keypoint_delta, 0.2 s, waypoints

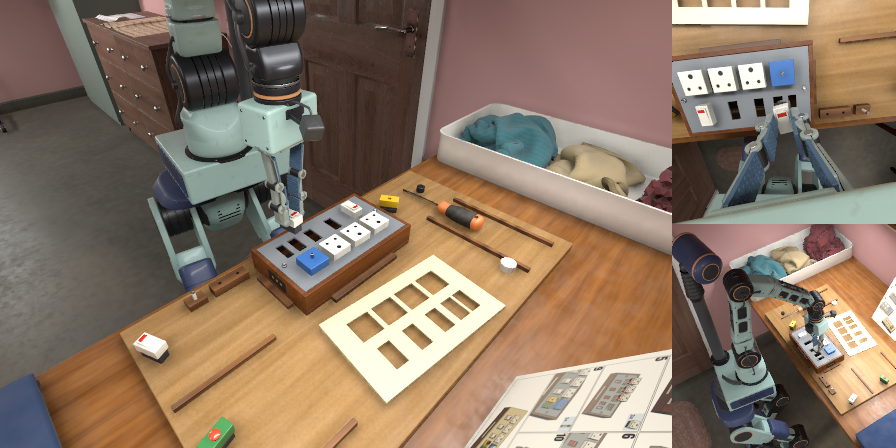R -81 352 496, -1 100 -1, -61 -1 -79, 21. Base. Camera 1278, -1 61 79, 100 1 0

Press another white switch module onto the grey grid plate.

R527517525491500485513500520 B500500500
